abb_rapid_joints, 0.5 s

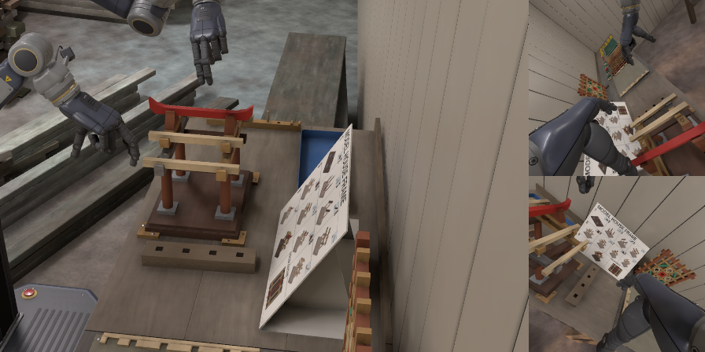R joints 84 33 -64 129 38 -99 8, 390 -302 303, 0 0 -100, 100 0 0, 96, tips 15 -12 123, 23 106 124, 6 106 125, -10 40 66, -21 39 60. L joints 7 64 -38 76 63 -89 -43, 547 -31 382, 19 -3 -98, -7 100 -4, 96, tips 15 12 123, 23 -106 124, 6 -106 125, -10 -40 66, -22 -39 60. Torso joints 704. Base. Camera 821 -1496 1026, -8 85 -52, 99 12 3
T_ROB_R: MoveAbsJ [84.1,33.3,-64.3,128.7,38.1,-98.5,7.8], vmax, fine, tool0;
T_ROB_R: g_MoveTo 96.0;
T_ROB_R: Set_thumb [15.1,-12.3,123.0];
T_ROB_R: Set_index [23.2,105.5,124.3];
T_ROB_R: Set_middle [6.1,106.3,125.3];
T_ROB_R: Set_ring [-10.0,40.1,66.4];
T_ROB_R: Set_little [-21.2,39.2,59.9];
T_ROB_L: MoveAbsJ [6.7,64.1,-38.1,75.8,63.0,-89.4,-42.9], vmax, fine, tool0;
T_ROB_L: g_MoveTo 96.0;
T_ROB_L: Set_thumb [15.1,12.3,123.0];
T_ROB_L: Set_index [23.2,-105.6,124.3];
T_ROB_L: Set_middle [6.0,-106.2,125.3];
T_ROB_L: Set_ring [-9.9,-39.8,65.8];
T_ROB_L: Set_little [-21.5,-39.3,59.6];
Set_torso [703.8];
Set_base [0.0,0.0,0.0];

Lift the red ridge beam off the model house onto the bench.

T_ROB_R: MoveAbsJ [84.1,33.4,-64.2,128.7,38.2,-98.6,7.8], vmax, fine, tool0;
T_ROB_R: Set_thumb [14.9,-12.0,123.1];
T_ROB_R: Set_index [22.6,105.6,124.2];
T_ROB_R: Set_middle [5.4,106.3,125.3];
T_ROB_R: Set_ring [-10.6,40.5,66.3];
T_ROB_R: Set_little [-20.9,39.2,59.7];
T_ROB_L: MoveAbsJ [14.2,64.8,-49.8,71.6,77.2,-88.5,-45.2], vmax, fine, tool0;
T_ROB_L: Set_thumb [15.1,12.0,123.1];
T_ROB_L: Set_index [23.1,-105.7,124.2];
T_ROB_L: Set_ring [-9.9,-39.8,65.7];
T_ROB_L: Set_little [-21.2,-38.5,59.8];
